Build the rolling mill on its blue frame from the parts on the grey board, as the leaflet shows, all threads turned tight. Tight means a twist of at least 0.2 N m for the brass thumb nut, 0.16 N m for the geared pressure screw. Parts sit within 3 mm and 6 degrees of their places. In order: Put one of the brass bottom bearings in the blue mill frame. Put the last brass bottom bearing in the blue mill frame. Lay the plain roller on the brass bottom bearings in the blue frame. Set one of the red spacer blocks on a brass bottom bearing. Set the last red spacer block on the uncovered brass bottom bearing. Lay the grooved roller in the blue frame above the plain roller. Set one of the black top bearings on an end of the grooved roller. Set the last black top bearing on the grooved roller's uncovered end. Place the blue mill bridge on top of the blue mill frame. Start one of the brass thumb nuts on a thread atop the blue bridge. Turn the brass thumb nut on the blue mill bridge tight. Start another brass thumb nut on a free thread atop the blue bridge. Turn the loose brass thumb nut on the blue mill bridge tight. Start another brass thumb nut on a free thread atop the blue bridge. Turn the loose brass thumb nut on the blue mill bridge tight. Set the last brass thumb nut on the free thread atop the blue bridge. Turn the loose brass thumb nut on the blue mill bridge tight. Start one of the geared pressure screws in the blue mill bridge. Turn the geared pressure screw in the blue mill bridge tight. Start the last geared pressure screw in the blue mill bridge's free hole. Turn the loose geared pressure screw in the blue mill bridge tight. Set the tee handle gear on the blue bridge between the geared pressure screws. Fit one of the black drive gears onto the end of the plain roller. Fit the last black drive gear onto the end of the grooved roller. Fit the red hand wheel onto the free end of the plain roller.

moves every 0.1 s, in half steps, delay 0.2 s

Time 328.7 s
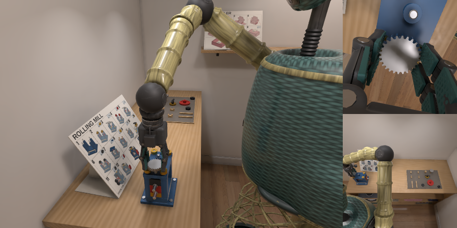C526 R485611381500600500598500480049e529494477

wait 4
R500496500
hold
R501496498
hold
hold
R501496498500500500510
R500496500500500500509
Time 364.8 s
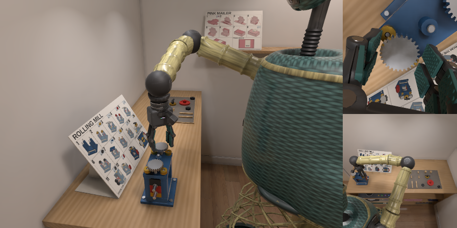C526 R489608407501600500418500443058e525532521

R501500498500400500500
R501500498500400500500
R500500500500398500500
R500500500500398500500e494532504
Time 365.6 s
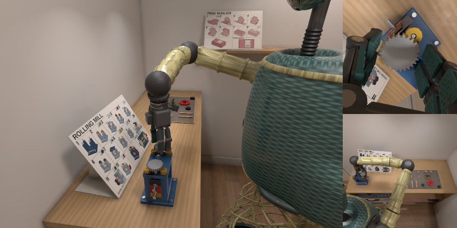C526 R489609407501600500563500423058e522546522

R500510500500440500500e496524503
R500506500500468500500
R501502498500490500480
hold
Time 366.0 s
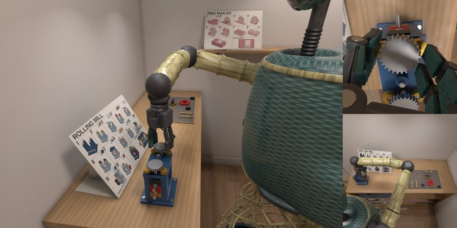C526 R489610407501600500591499458058e522550523

hold
hold
R502500501500504500500
R502500501500522500500
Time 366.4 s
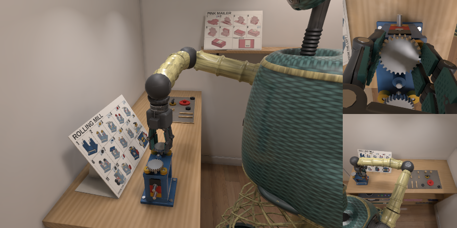C526 R489610407501600500592499460049e522550523

R500500500500546500500
R500500500500572500500
R502500501500592500500
R502500501500602500500e504478497
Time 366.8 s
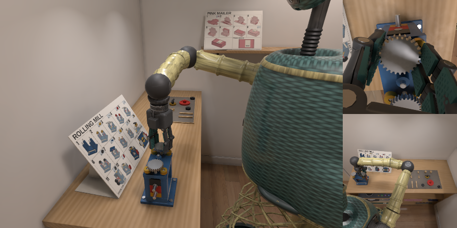C526 R489610407500600500579499438049e522548523

R502500501500604500500
R503500499500604500500
R503500499501602498500
R501500498501602498500e503476495
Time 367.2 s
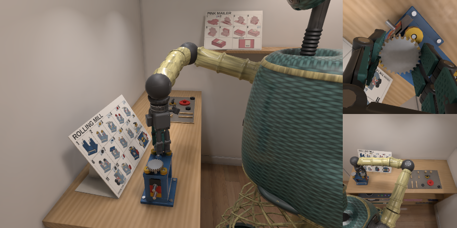C526 R489610407500600500514500401049e523542522

R503500499500604500500
R501500498500604500500
R501500498501602498500
R501500498500602500500
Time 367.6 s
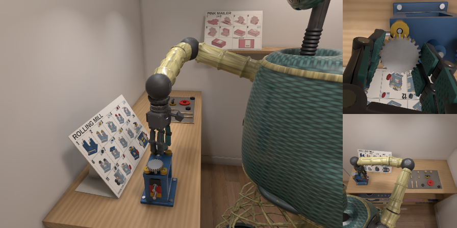C526 R489611407500600500432500427049e524535521

R501500498500604500500e506470492
R501500498500604500500
R501498498500604500500
R501498498500604500500
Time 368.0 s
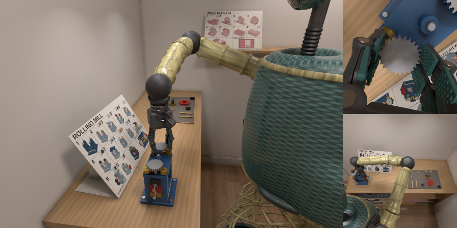C526 R489611407500600500401500487049e525528519

R501498498500604500500
R501498498500602500500
R501498498500602500500
R501498498500604500500
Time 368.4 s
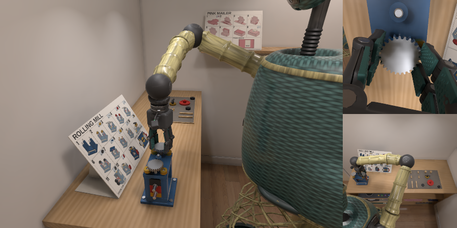C526 R489611407500600500427500569049e528519516

R501498498500604500500
R499500497501606498500
R499500497501604498500
R499498497500604500500e515454472
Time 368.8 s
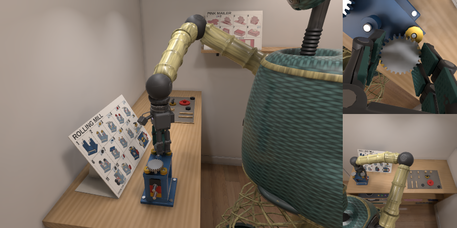C526 R489611407500600500488500599049e531508511

R499498497500602500500
R499498497500602500500
R499498497500604500500
R499498497502606501500
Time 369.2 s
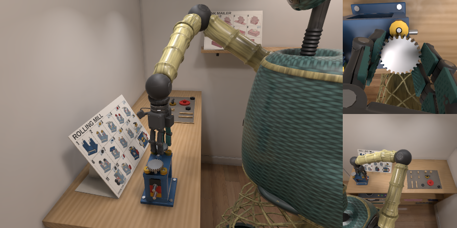C526 R489611407501600499568500573049e534498504

R501498498502604501500
R501498498502602501500
R501498498503600499500
R501498498503582499500
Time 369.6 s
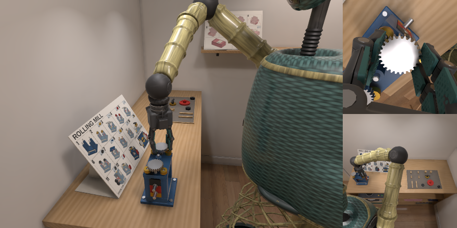C526 R489611407500600499600500502049e540485493

R501498498501558498500e525454437
R501498498500532500500
R502498496500516500500
R501498498
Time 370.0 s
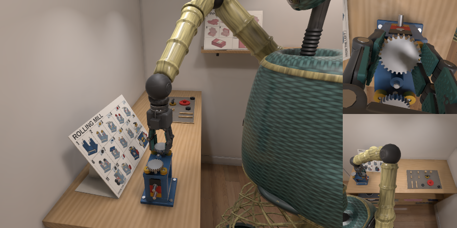C526 R489611407500600500592500460049e544477482

hold
R501498498500506500510
R501498498500506500509
hold
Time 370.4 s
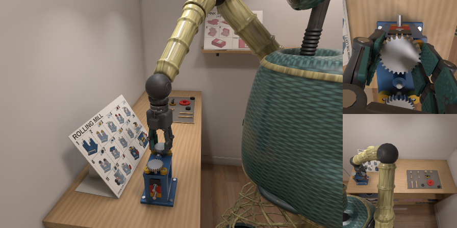C526 R489611407500600500591500459049e545477482

hold
hold
hold
R500486500
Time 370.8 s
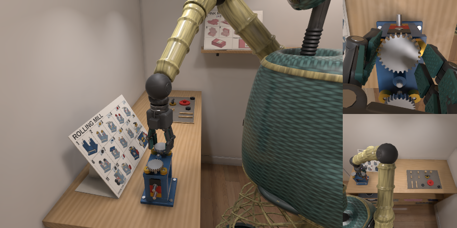C526 R489611407501600500590500457058e545476481

R502472501500500500470
R502460510
R502458523500496500500
R503476550500486500500
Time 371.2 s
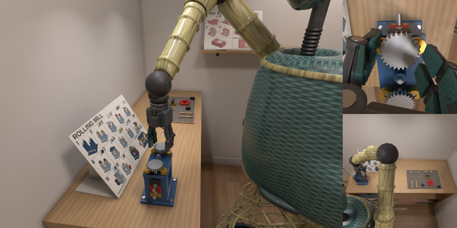C526 R489605407500600500590500457035e548474483

R505500578500476500500
R507514603500460500500
R509518617500444500500
R508518623500438500500
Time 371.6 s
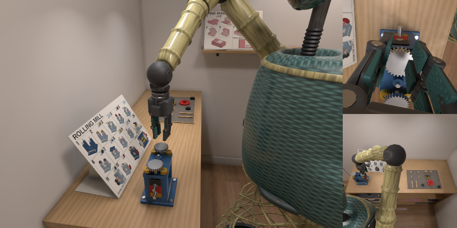C526 R490603420500600500595500470028e552476500

R509518626503436499500
R509518626503436499500
R508518623502436501500
R509520626502434501500
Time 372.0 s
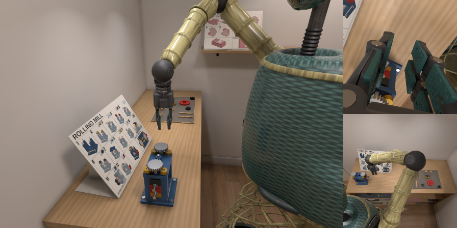C526 R492608451500600500597500523028e560487528

R509520626502434501500
R508518623502434501500
R508518623503436499500
R507518625503436499500
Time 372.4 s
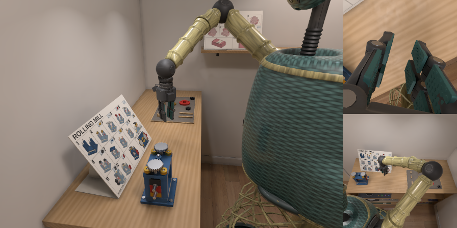C526 R493611475500600500578501563028e574499551

R507518625500436500500
R507518625500434500500
R509518626502434501500e568558557
R508518623502436501500e565554549
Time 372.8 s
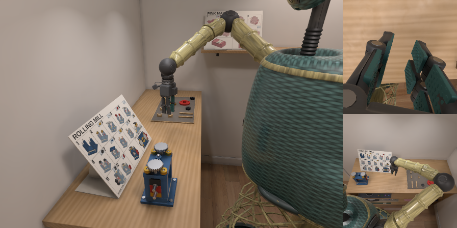C526 R495616506500600499533501594028e589512567

R508518623502436501500e561548540
R508518623503434499500e556546535
R508518623502434501500
R505518624502434501500
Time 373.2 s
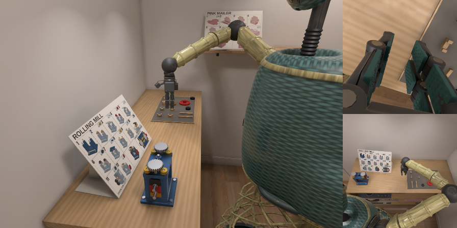C526 R497620534500600499484501599028e603524577

R505518624502434501500
R506518622502436501500
R508518623502436501500
R508518623504434502500
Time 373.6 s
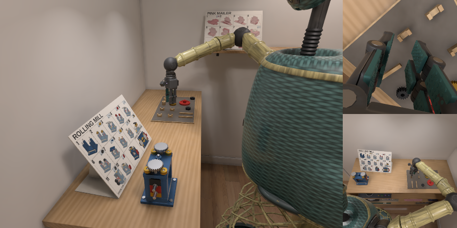C526 R499625562500600499439501579028e613533582

R506518622502434501500
R504516622503438499500
R506516618503446499500
R505516602502464501500
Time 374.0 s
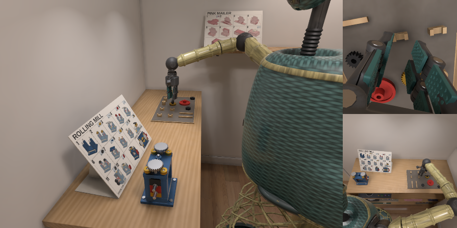C526 R501629589501600499409501541028e617540585

R503516579502484501500
R500516547
R496518518
R496510503
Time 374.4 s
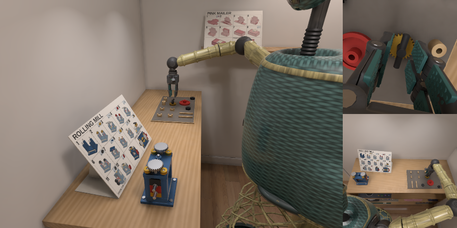C526 R502633607501600499403501525028e617544586

hold
R499498497
hold
hold
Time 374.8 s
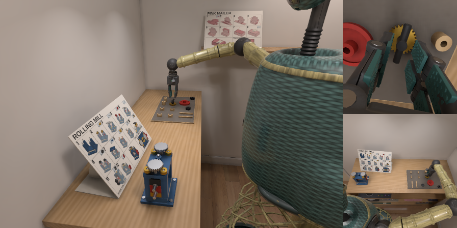C526 R502635608501600500403501525028e616545586

hold
R497498496
hold
R497498496
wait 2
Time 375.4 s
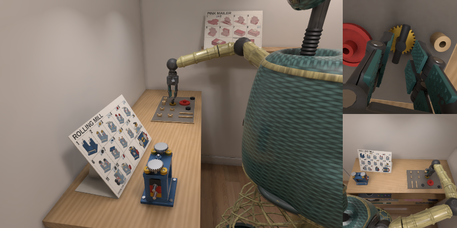C526 R502635608501600500403501525028e616545586

hold
R500510500500500500496
R500522500
R500536500
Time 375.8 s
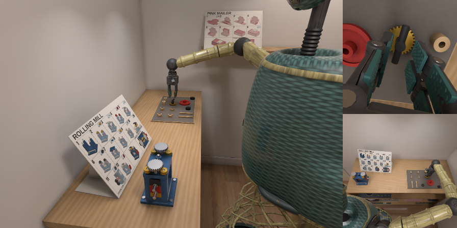C526 R502636608501600500403501525024e616545586

R498544499
R499536497
R501522498
R501510498
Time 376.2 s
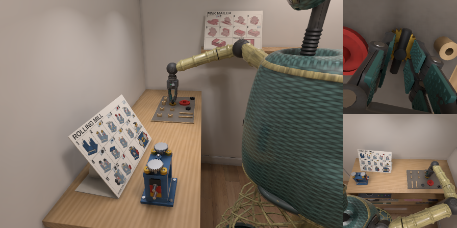C526 R502645608501600500403501525024e614548586

hold
hold
R500498500502500501476
hold
